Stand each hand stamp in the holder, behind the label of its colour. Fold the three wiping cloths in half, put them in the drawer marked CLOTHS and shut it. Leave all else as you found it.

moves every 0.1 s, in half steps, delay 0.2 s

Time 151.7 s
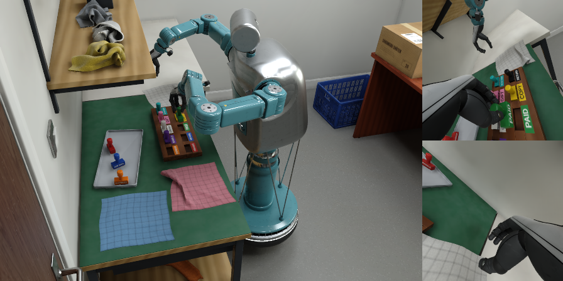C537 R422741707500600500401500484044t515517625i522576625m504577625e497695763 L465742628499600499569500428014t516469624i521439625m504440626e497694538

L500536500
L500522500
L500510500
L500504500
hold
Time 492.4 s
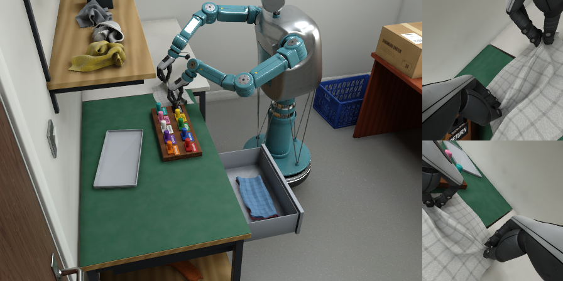C537 R437762732499600499413499450000t514537626i522551626m503550626e497694803 L454771693499600500596501529000t515463624i522451625m505445624e540729660

L502504498
L502500496
R500498500500500498500 L500494496
L500488498
R500494502 L500482500
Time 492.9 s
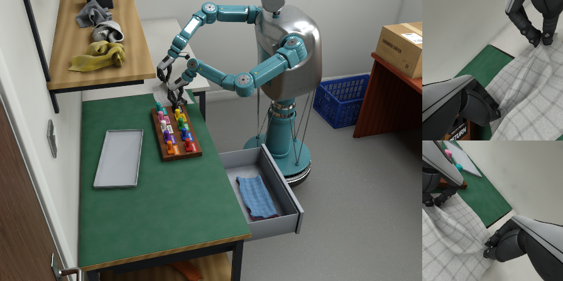C537 R437763732499600499413499450000t514537626i522551626m503550626e497694803 L455771693500600500596500529001t512463624i517451625m505445624e540729660

R500494502 L500480498500500498500
R502490502502502498500 L500476498
R502488502502504498500 L500474500502502500500
R502484502500504500500 L500472500
R504482504500504500500 L500470498500502500500
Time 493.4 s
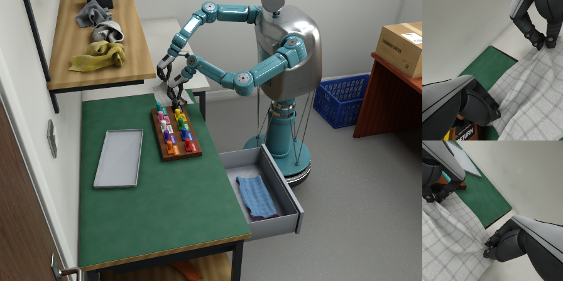C537 R438761732500600500413500451000t514537626i522551626m503550626e497693803 L455766693500600500596500529001t512463624i517451625m505445624e539727660

R504478506500504500500 L502468500500504500500
R506478506500506500500 L502468500500504500500
R508476505500506500500 L502466500500504500500
R510470505500506500500 L502464502500506500500
R512466505500506500500 L504464502500508498500
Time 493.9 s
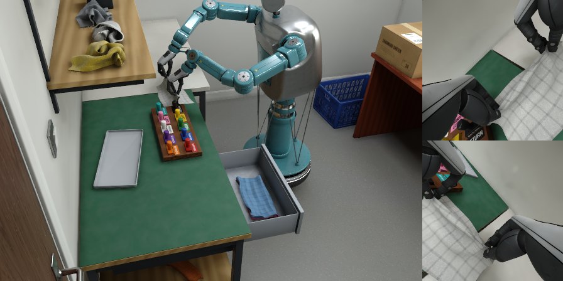C537 R439755733500600500411500455000t514537626i522551626m503550626e497689805 L455758693500600500597500526001t512463624i517451625m505445624e538724658

R515466507500508500500 L506462502500508500500
R515466507500508500500 L504460502500508500500
R515464507500508500500 L504462502500508500500
R514466505500506498500 L504462502500506500500
R514466505500506498500 L506464502500506500500e497476492
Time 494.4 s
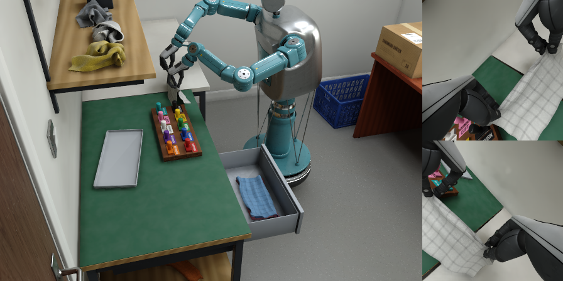C537 R442746735500600500408499461000t514537626i522551626m503550626e498683808 L456748693500600500598500519001t512463624i517451625m505445624e538719657

R512472505502506500500 L504470502500506500500
R508480503 L502478500500504500500
R504490502500502500500 L502488500
hold
R500498502 L500498500
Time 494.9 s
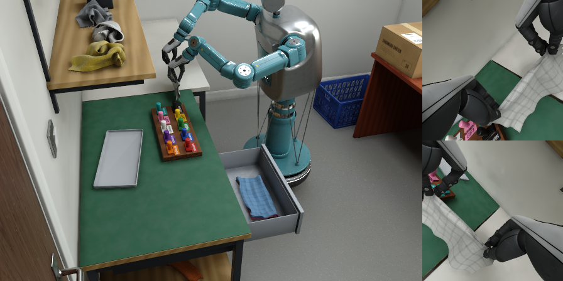C537 R446739736500600500406500465000t514537626i522551626m503550626e500678810 L457740694500600500599500515001t512463624i517451625m505445624e537715656

hold
hold
hold
hold
hold
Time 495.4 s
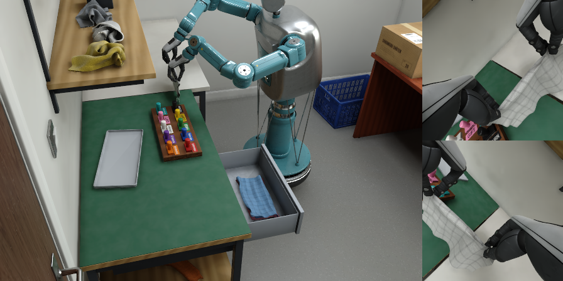C537 R446739736500600500406500465000t514537626i522551626m503550626e500677810 L457740694500600500599500515001t512463624i517451625m505445624e537714656

hold
hold
hold
hold
hold
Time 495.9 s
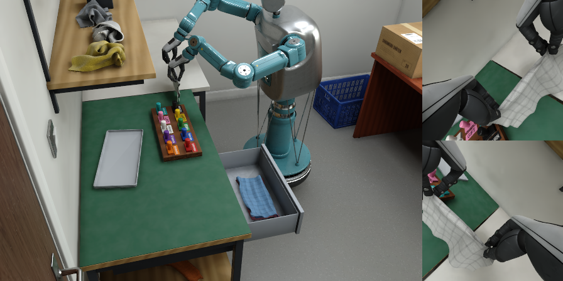C537 R446739736500600500406500465000t514537626i522551626m503550626e500677810 L457740694500600500599500515001t512463624i517451625m505445624e537714656

hold
R502500500 L502500500500502500500
R506500502 L506498502
R512498505502500498500 L512496501500500498500
R521498507 L520496505
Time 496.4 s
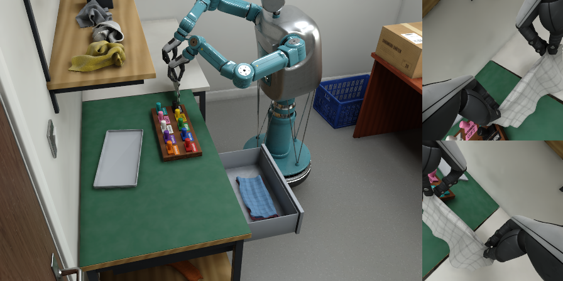C537 R446739736500600500406500465000t514537626i522551626m503550626e500677810 L457740694500600500599500514001t512463624i517451625m505445624e537714655

R529498508502500498500 L527496506500500498500
R539498511e507480518 L537496507500502496500e503502492
R547498513502502496500 L545496509e511504483
R553500514 L553498512500500496500
R557500514502500496500 L557500512
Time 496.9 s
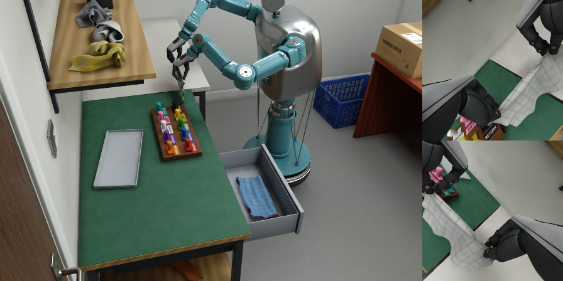C537 R453738738501600501406502466000t514538626i522551626m503550626e501674813 L464738696502600500599498513001t512463624i517451625m505445624e539715653

R559500516 L559500514502500496500
R561500516502500496500 L561500514502500496500
R561500516 L561500514500500496500
R559500516502500496500 L559500514500500496500
R555500514502500496500 L555500512500500496500e509500489
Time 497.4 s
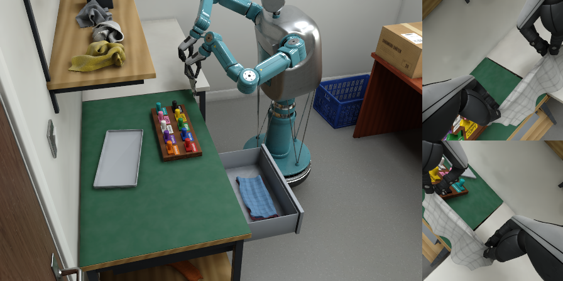C537 R469738742504600502406505466000t514538626i522551626m503550626e503670819 L480738699504600501599496513000t512463624i517451625m505445624e542718649

R551500512502500496500 L551502512502500494500e509490485
R543502511502500496500 L543502509e507480483
R535502509 L535502508500500496500e505476484
R525502506 L525502506e503478488
R518500503500498498500 L516500503e503484492
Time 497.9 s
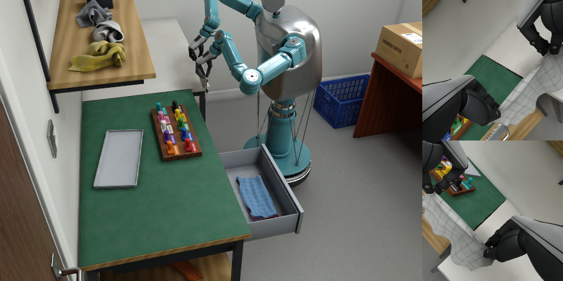C537 R483739746507600503406508467000t514538626i522551626m503550626e505668823 L493738703507600501599493513000t512463624i517451625m505445624e545717645

R510500501 L510500501e502490496
R504500502500500498500 L504500500502500498500
hold
R498500500
hold
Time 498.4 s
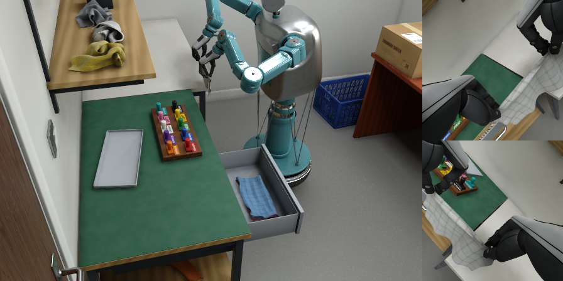C537 R486739746508600503406509466000t514538626i522551626m503550626e506667824 L497739703509600501599491513000t512463624i517451625m505445624e546713643

hold
hold
hold
hold
hold
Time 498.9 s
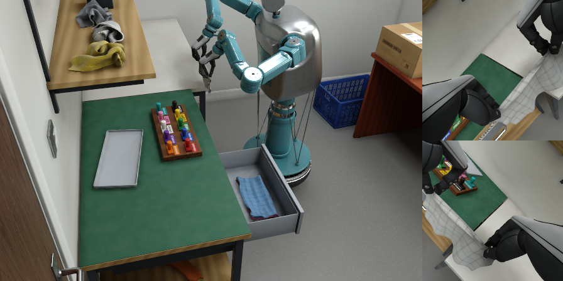C537 R486739746508600503406509466000t514538626i522551626m503550626e506667824 L497739703509600501599491513000t512463624i517451625m505445624e546713643

B500503500
B499509500
B498516500
B498522500
B498528500
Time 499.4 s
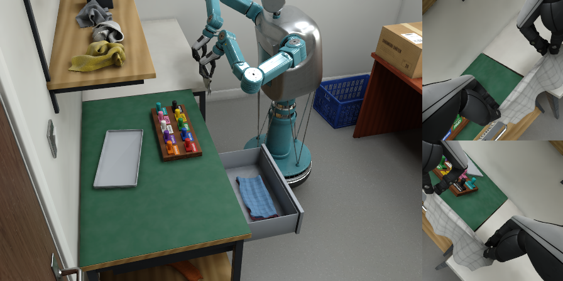C537 R487739744509600503406509466000t514538626i522551626m503550626e506667823 L497739701509600501599491513000t512463624i517451625m505445624e546713642

B497533500
B496539500
B496544500
B496549500
B495553500
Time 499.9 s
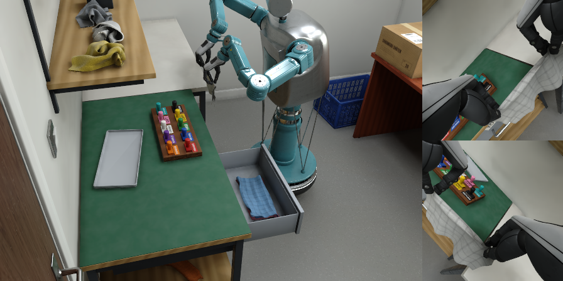C537 R493739727509600503406509466000t514538626i522551626m503550626e511667807 L503739684509600501599491513000t512463624i517451625m505445624e552713626

B495558499
B495561499
B494564500
B494567500
B494569500
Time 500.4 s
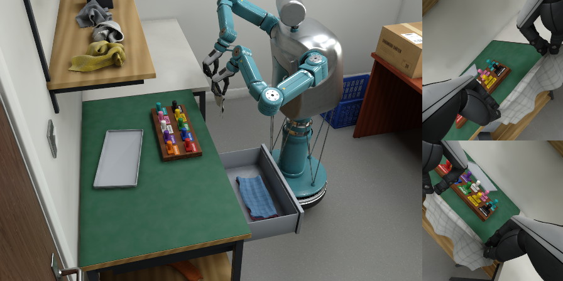C537 R503739697509600503406509466000t514538626i522551626m503550626e521667779 L513739655509600501599491513000t512463624i517451625m505445624e561713598

B493570500
B493571500
B494572500
B494572500
B494571500
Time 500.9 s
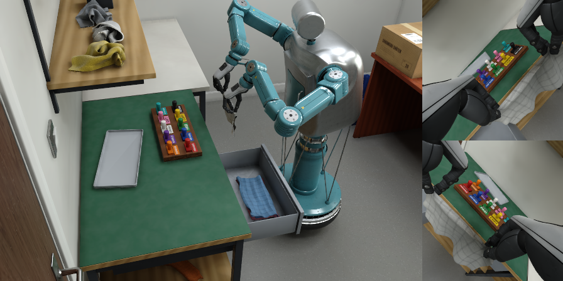C537 R516739661508600503406509466000t514538626i522551626m503550626e534667742 L526739618509600501599491513000t512463624i517451625m505445624e574713561

B494569499
B494567499
B494565500
B494563500
L500500500 B494559500
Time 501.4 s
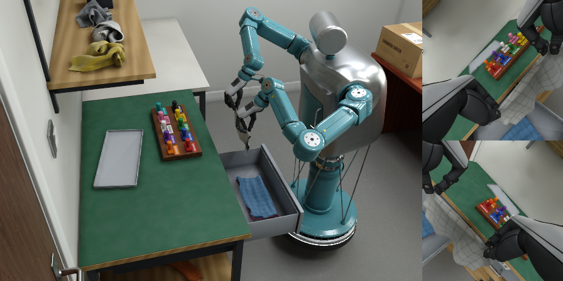C537 R528739624509600503406509467000t514538626i522551626m503550626e547667706 L539739581509600501599491513000t512463624i517451625m505445624e586713524

B495555500
B496551500
B496546500
B496541500
B496536500
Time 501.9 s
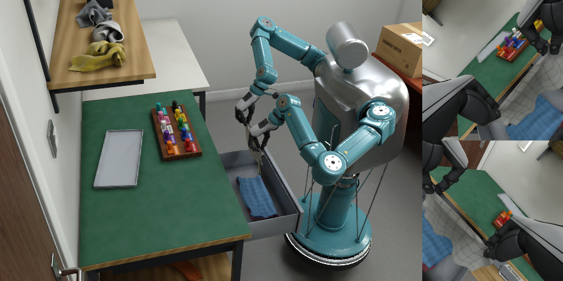C537 R538739595509600503406509467000t514538626i522551626m503550626e557667675 L549739552509600501599491513000t512463624i517451625m505445624e597713494

B497530500
B498524500
B499518500
B499512500
B499506500
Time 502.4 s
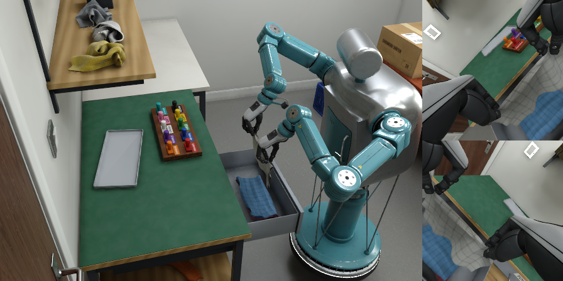C537 R544739579508600503406509467000t514538626i522551626m503550626e564667657 L555739536509600502599491513000t512463624i517451625m505445624e603713476

hold
hold
hold
hold
hold
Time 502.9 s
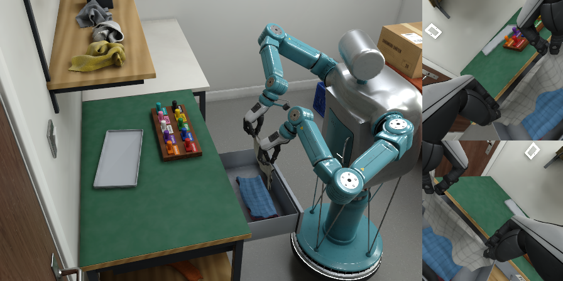C537 R545739577509600503406509467000t514538626i522551626m503550626e565667654 L555739534509600501599491513000t512463624i517451625m505445624e604713473

L500500500
hold
R500500500
hold
hold
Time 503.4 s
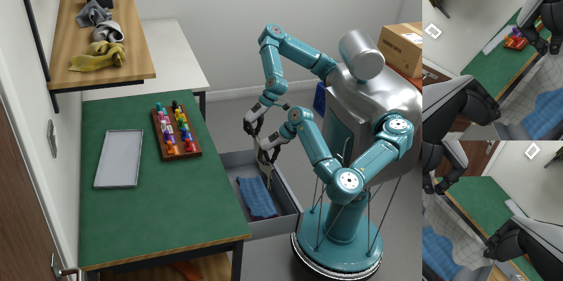C537 R545739577509600503406509467000t514538626i522551626m503550626e565667654 L555739534509600501599491513000t512463624i517451625m505445624e604713473

hold
hold
hold
hold
hold
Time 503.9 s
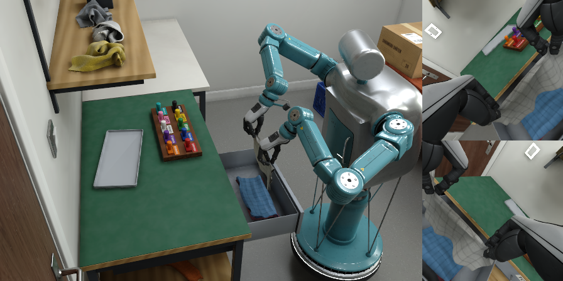C537 R545739576509600503406509467000t514538626i522551626m503550626e565667654 L555739534509600501599491513000t512463624i517451625m505445624e604713473

R502504502 L502504500
R504512502502500498500 L504512502500500498500
R508520503502500496500 L508520505500500496500
R512530505502500494500 L513530507501500492500
R515538507503500492500 L517538509501500490500
R517544507503498490500 L517544511501498490500
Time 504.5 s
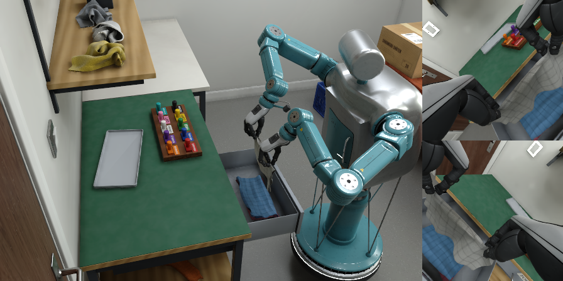C537 R546742577510599504406511467000t514538626i522551626m503550626e564668654 L557742534511599501599489513000t512463624i517451625m505445624e604714473

R517546507503498490500 L517546511501498490500
R519546507503500490500 L517546509501500490500
R518544505505500488500 L517544507501500490500
R516544505505500488500 L516544505501500488500
R514544505503500490500 L514544505501500488500
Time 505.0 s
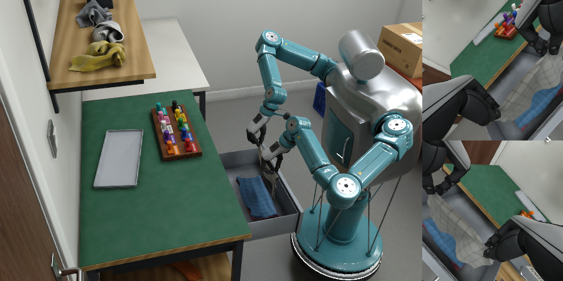C537 R551753579519598507408521467000t514538626i522551626m503550626e562674653 L561753537520598503597480514000t512463624i517451625m505445624e605721475

R512542503503500490500e493516488 L514542503503500488500
R512540503503500490500 L512540503503500488500
R512538501503500490500 L510538501501500490500
R508536501503500492500 L508536503501500492500
R504532502503500492500 L506532502501500492500
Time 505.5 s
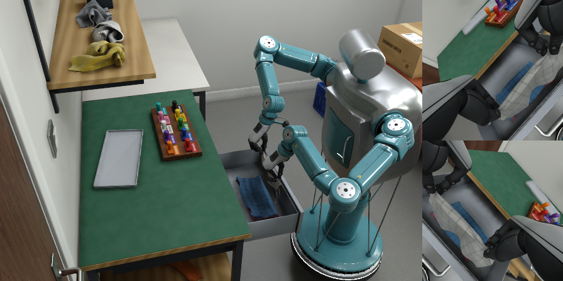C537 R555765580529595511411531467000t514538626i522551626m503550626e559679650 L566764538531595505594469513000t512464624i517451625m505445624e607726475

R504530502501500492500 L504532502501500492500
R500530500502500494500 L500530500502500494500
R496530500502500496500 L496530498500500494500
R494530498502500496500 L494530496500500496500
R492530497502500496500 L492530499500500496500
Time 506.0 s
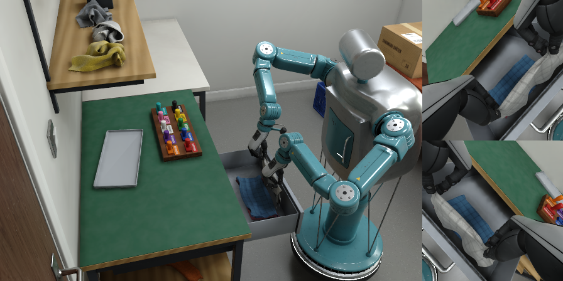C537 R556773580536593513413538468000t514538626i522551626m503550626e558685648 L567773538537593506592462513000t512464624i517451625m505445624e609730476

R490528497 L490528497500500496500
R488528497500500498500 L488528497e498504500
R488528497500500498500 L488526497502500498500
R486526497502500498500 L486526497
R486524497 L486526497
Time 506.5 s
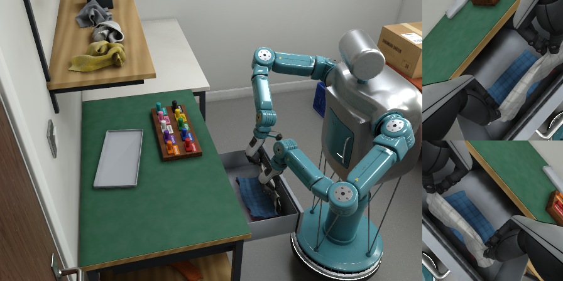C537 R554781580539591514414541469000t514538626i522551626m503550626e557690646 L564781538541591505590459513000t512464624i517451625m505445624e609732478

R486526497500500498500 L486526497500500500500
R484526497 L484524495
R484526497 L484524495
R484524495 L484526495
R484524495 L484526495
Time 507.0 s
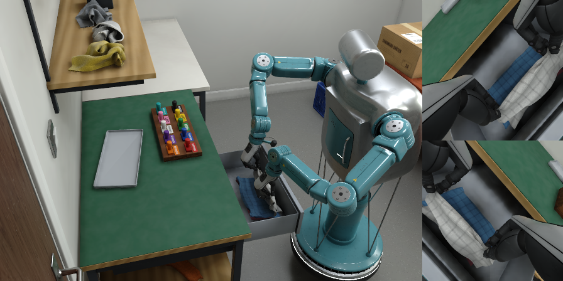C537 R550787579540590514415543469000t514538626i522551626m503550626e556696643 L560787537542591506590458513000t512464624i517451625m505445624e609734479

R482524495500500502500 L484524495
R482524497 L482522495
R482522495498500502500 L482522495
R480522495 L480522495500500502500
R480520495500500502500e501510486 L480520495
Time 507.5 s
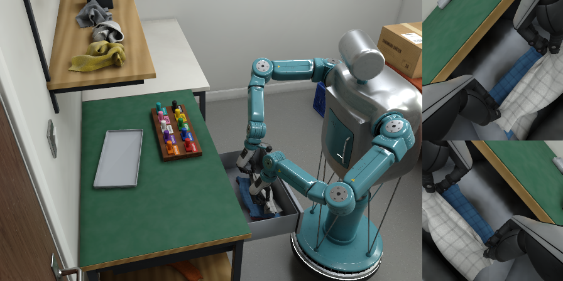C537 R545794578539591514415542469000t514538626i522551626m503550626e556700641 L556794536542591506590458513000t512464624i517451625m505445624e608736482

R480518495500500504500e501508486 L480518495498500504500
R480516495498500504500e499510488 L479516493
R480516495 L479516493500500504500
R480514495498500502500 L480512495500500504500
R480510495498500504500 L482510495500500504500
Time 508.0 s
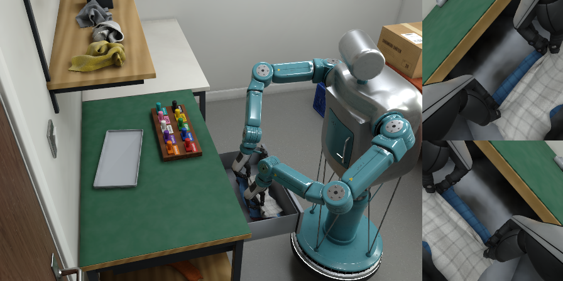C537 R540799576537592514414540469000t514538626i522551626m503550626e556704637 L550799534540592505591460513000t512464624i517451625m505445624e607737484

R484508497 L484508497
R490508497 L488508497500500502500
R494504496500500502500
L498502498
R498500500
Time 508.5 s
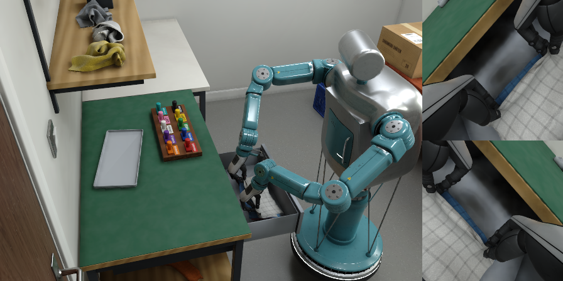C537 R536802575536592513413538468000t514538626i522551626m503550626e556706636 L546801533537593506592462513000t512464624i517451625m505445624e606738486

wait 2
L500500500
hold
L500500500498500502500
R498500500498500502500 L498500500
R496502500498500506500 L498502500498500506500
R494502500497500508500 L496502500499500510500
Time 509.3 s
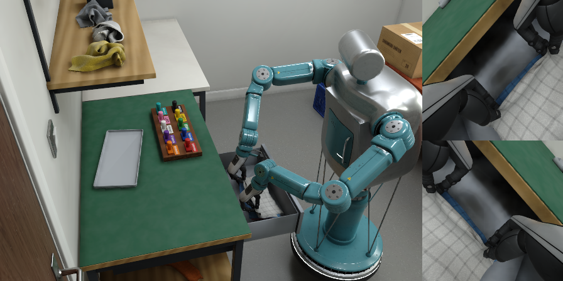C537 R535802575535593513413537468000t514538626i522551626m503550626e556707635 L546802533536593505592463513000t512464624i517451625m505445624e606738486

R494502498497500510500 L494504498499500512500
R494504500495500510500 L494504498499500512500
R494504500495500510500 L494504498499500510500
R496504500497500510500e501510510 L494502498499500510500
L496502500499500508500
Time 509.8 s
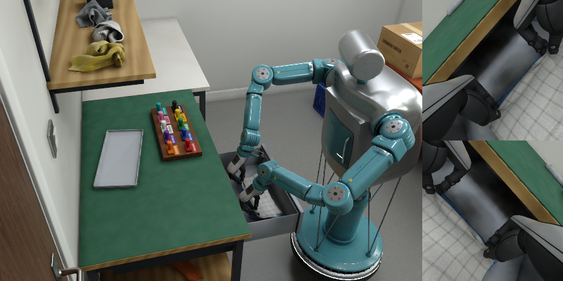C537 R533803575527596509410529467000t514538626i522551626m503550626e556707636 L544803533528596504595472514000t512464624i517451625m505445624e608739485

R498502500498500504500e503514510 L500502500
Re503512510
hold
L500502500
hold
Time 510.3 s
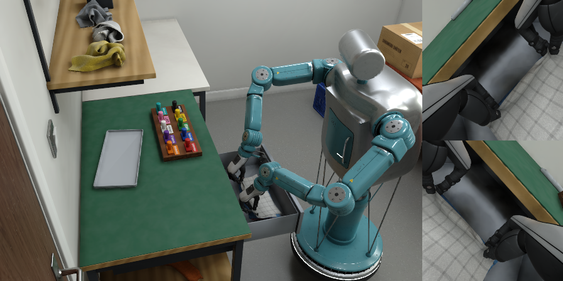C537 R533803575523597508409524467000t514538626i522551626m503550626e557709639 L543803533524597503596476514000t512464624i517451625m505445624e609740484

Rt502518494 Lt504485495
Rt502510496i499496498m501500498 Lt504492497i503507497m500496500
Rt501494499i500511501m501514500 Lt503506500i503491501m500488502
Rt501484499i499520501m501519500 Lt502515501i502478501m500483502
Rt501481499i499522499m501515499 Lt502516501i501476501m500486501
Rt500486500i500514499m500512500 Li501482499
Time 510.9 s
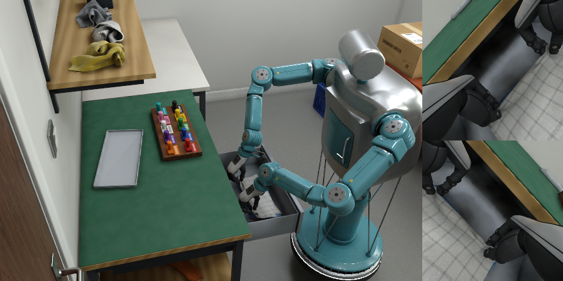C537 R533803575523597508409524467005t515537624i522556626m504557626e557709639 L543803533524597503596476514008t514466624i520449625m504438625e609740485

Rt500494500m500507500 Lt500505500
Rt500499500i500501500m500504500
Li500499500
hold
hold
hold
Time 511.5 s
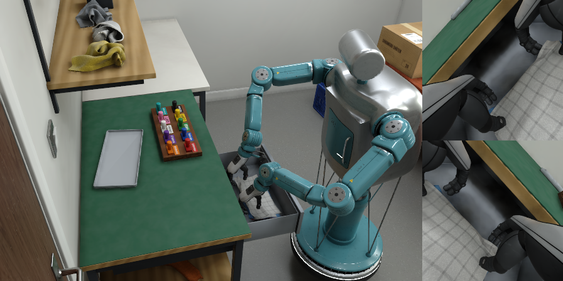C537 R533803575523597508409524467038t515520624i521573626m504573625e557709639 L543803533524597503596476514039t515480625i521426625m504427625e609740485

hold
hold
hold
R500498500 L498498500
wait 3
R498500500
hold
hold
R500498498
L500498500
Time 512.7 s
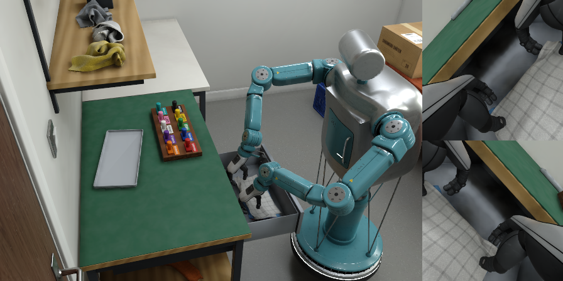C537 R532803575523597508409524467038t515520624i521573626m504573625e557709639 L543803533524597503596476514039t515480625i521426625m504427625e608740485

R500498500t500497500i500502500m500503500 Lt500502500i500498500m500497500
R502494500t500494500i500506500m500506500 L500492500t500506500i500494500m500494500
R504486502m500506500 L504486500500500502500t500505500i500495500
R506474502500502502500 L506474500500500504500e501488484
R508462503500502504500 L510464501498500504500e501484482
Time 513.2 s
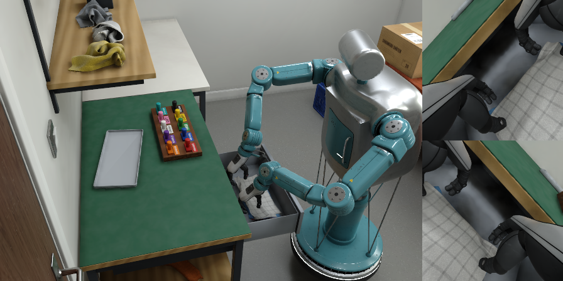C537 R533802574523597508409524466045t515517624i521577626m504577625e556709639 L543802533524597503596476514046t515483625i521423625m504423625e608739484

R510454503498500506500 L510454503498500506500
R512450503496500506500 L512450503499500508500
R512446503497500508500 L512446501499500508500
R510440501497500510500 L510440503499500510500
R508438501497500512500 L508438501499500512500
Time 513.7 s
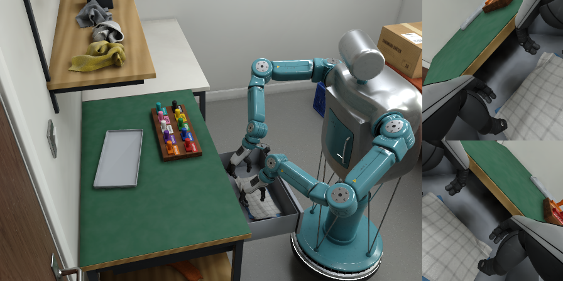C537 R535791575518598506408519467050t515515624i521579626m504580625e556702643 L546791533518598502597482514049t515485625i521421625m504421625e609736480

R508440501497500510500 L508440501499500512500
R506452502497500508500 L508452501499500510500e499480488
R506464502498500506500 L504464502498500506500
R504480502498500504500 L502480502
R500492500 L500492500500500502500
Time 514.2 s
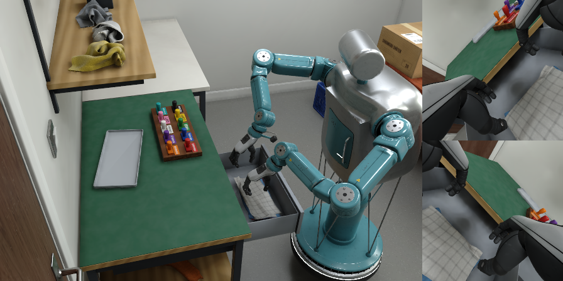C537 R537776576508600503406509467050t515515624i521579626m504580625e557694648 L547776534508600501599492514049t515485625i521421625m504421625e610732476

L500498500
hold
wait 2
B497497500
B489490500
B477481500
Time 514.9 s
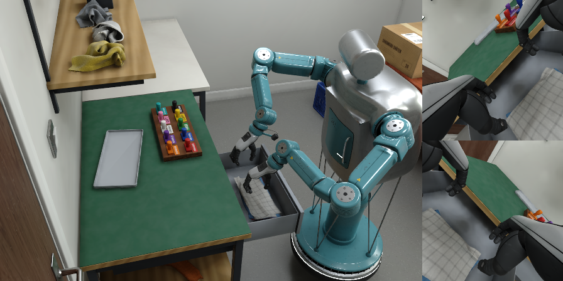C537 R537774576507600502406508466050t515515624i521579626m504580625e557692649 L547774534506600501599493514049t515485625i521421625m504421625e610731475

B466473500
B460467501
B457464501
B459466501
B464470500
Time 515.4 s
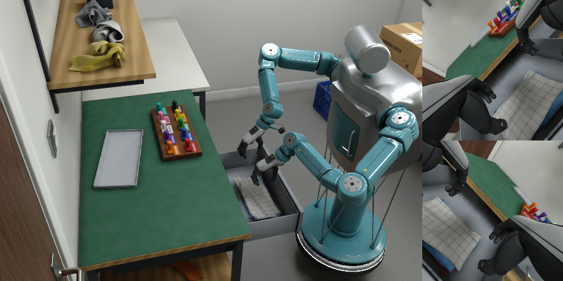C537 R547774590507600502406508466050t515515624i521579626m504580625e567692663 L558774548506600501599493514049t515485625i521421625m504421625e620731490

B473478500
B484487500
hold
hold
hold
